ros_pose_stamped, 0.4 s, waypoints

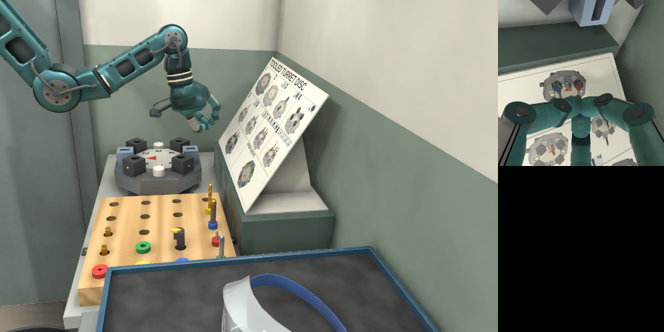R 553 224 1050, 38 55 -74, 11 77 63, 0, tips 0 -8 150, 6 3 149, -7 4 150. Base. Camera 636 -767 1387, 3 91 -42, 100 0 6
pose: {position: {x: 0.5528, y: 0.2238, z: 1.0497}, orientation: {x: 0.115, y: 0.926, z: 0.319, w: 0.164}}
gripper: {position: 0.0000}
thumb: {thumb_x: 0.0000, thumb_y: -0.0077, thumb_z: 0.1502}
index: {index_x: 0.0057, index_y: 0.0033, index_z: 0.1493}
middle: {middle_x: -0.0066, middle_y: 0.0038, middle_z: 0.1496}
base: {forward: 0.0000, left: 0.0000, turn_left: 0.000}

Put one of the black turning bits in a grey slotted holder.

pose: {position: {x: 0.5486, y: 0.2167, z: 1.0517}, orientation: {x: -0.127, y: 0.958, z: 0.219, w: 0.133}}
gripper: {position: 0.0366}
thumb: {thumb_x: 0.0000, thumb_y: -0.0268, thumb_z: 0.1522}
index: {index_x: 0.0232, index_y: 0.0136, index_z: 0.1522}
middle: {middle_x: -0.0231, middle_y: 0.0131, middle_z: 0.1526}
base: {forward: 0.0002, left: 0.0000, turn_left: 0.000}
